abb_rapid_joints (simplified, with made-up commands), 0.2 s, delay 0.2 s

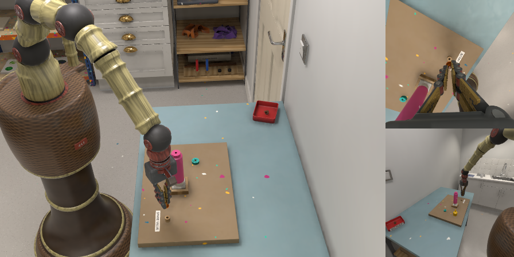R joints 2 29 46 62 0 43 -164, 687 -19 131, -1 0 -100, -31 -95 0, 7. Torso joints 341. Base. Camera 1429 -667 1275, -52 56 -65, 76 65 -4
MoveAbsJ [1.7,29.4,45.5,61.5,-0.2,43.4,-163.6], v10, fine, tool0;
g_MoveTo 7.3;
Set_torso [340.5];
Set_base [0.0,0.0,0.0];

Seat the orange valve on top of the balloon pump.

MoveAbsJ [1.2,21.9,42.2,64.8,-0.2,51.1,-163.0], v300, fine, tool0;
g_MoveTo 6.4;
